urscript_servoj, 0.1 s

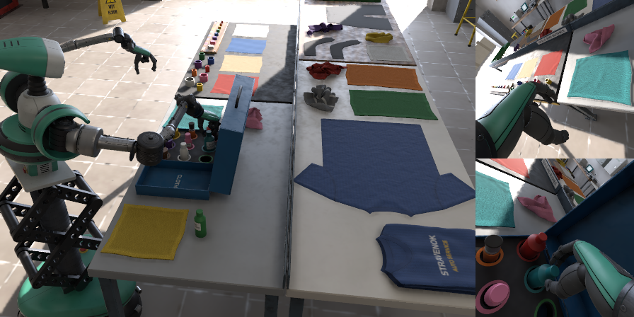R joints 82 43 -75 84 52 -66 44, 654 -201 921, 2 -2 -100, 100 0 2, 32, tips 15 24 124, 24 70 125, 7 71 125, -10 43 57, -22 41 51. L joints 107 58 -89 83 -99 64 -159, 633 312 1040, 0 0 -100, -99 11 0, 66, tips 15 -6 125, 23 -88 126, 6 -87 126, -10 -40 66, -22 -39 59. Torso joints 236. Base. Camera -284 -1634 2002, 50 64 -58, 79 -61 0
servoj([1.4390, 0.7469, -1.3029, 1.4729, 0.9071, -1.1477, 0.7734]) # right
rq_move(171) # right
set_thumb([0.015, 0.024, 0.124]) # right
set_index([0.024, 0.070, 0.125]) # right
set_middle([0.007, 0.071, 0.125]) # right
set_ring([-0.010, 0.043, 0.057]) # right
set_little([-0.022, 0.041, 0.051]) # right
servoj([1.8611, 1.0093, -1.5537, 1.4520, -1.7252, 1.1212, -2.7695]) # left
rq_move(78) # left
set_thumb([0.015, -0.006, 0.125]) # left
set_index([0.023, -0.088, 0.126]) # left
set_middle([0.006, -0.087, 0.126]) # left
set_ring([-0.010, -0.040, 0.066]) # left
set_little([-0.022, -0.039, 0.059]) # left
set_torso([0.236])
set_base([0.000, 0.000, 0.0000])

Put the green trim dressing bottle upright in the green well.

rq_move(139) # right
set_thumb([0.015, 0.018, 0.124]) # right
set_index([0.024, 0.075, 0.125]) # right
set_middle([0.007, 0.076, 0.125]) # right
set_ring([-0.009, 0.040, 0.062]) # right
set_little([-0.021, 0.040, 0.054]) # right
set_little([-0.021, -0.039, 0.059]) # left
set_base([0.000, 0.000, -0.0001])
